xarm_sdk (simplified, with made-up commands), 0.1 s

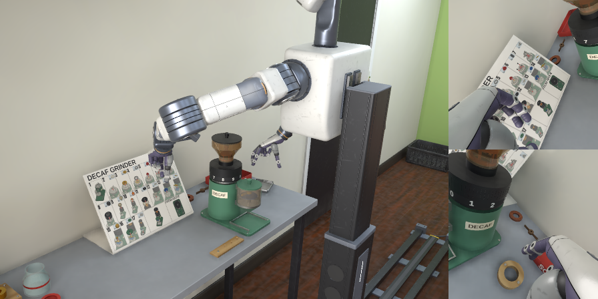R 396 -242 181, -10 18 -98, 89 45 0, 96, tips 15 -10 124, 24 104 125, 6 104 125, -10 40 66, -21 39 59. L 442 318 292, 0 0 -100, -82 58 0, 29, tips 15 -24 124, 24 -69 125, 6 -69 125, -10 -40 66, -22 -39 60. Base. Camera -642 1353 961, 58 -73 -36, -77 -63 3
right.set_servo_cartesian([396.1, -241.9, 180.7, -179.8, -11.9, 116.8])
right.set_gripper_position(850)
right.move_thumb(14.7, -10.1, 123.7)
right.move_index(24.2, 104.0, 124.9)
right.move_middle(6.2, 103.8, 125.2)
right.move_ring(-10.1, 40.1, 65.9)
right.move_little(-21.1, 39.5, 59.0)
left.set_servo_cartesian([441.9, 318.0, 292.4, 179.9, -0.1, -125.2])
left.set_gripper_position(261)
left.move_thumb(14.9, -24.5, 124.2)
left.move_index(23.6, -68.8, 125.4)
left.move_middle(6.1, -69.2, 125.0)
left.move_ring(-10.0, -39.9, 66.3)
left.move_little(-21.5, -38.9, 59.7)
base.move(0.0, 0.0, 0.0)

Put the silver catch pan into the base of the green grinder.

right.set_servo_cartesian([424.9, -287.2, 155.9, -180.0, -14.6, 114.9])
right.move_thumb(14.6, -10.0, 123.4)
right.move_index(24.2, 104.0, 125.1)
right.move_middle(6.1, 104.1, 124.9)
right.move_ring(-10.1, 40.1, 65.0)
right.move_little(-20.8, 39.5, 59.1)
left.set_servo_cartesian([441.8, 318.1, 292.4, 179.9, -0.1, -125.2])
left.set_gripper_position(262)
left.move_thumb(14.6, -24.5, 124.3)
left.move_index(23.7, -69.3, 125.3)
left.move_middle(5.6, -69.6, 125.1)
left.move_little(-21.3, -38.9, 59.8)
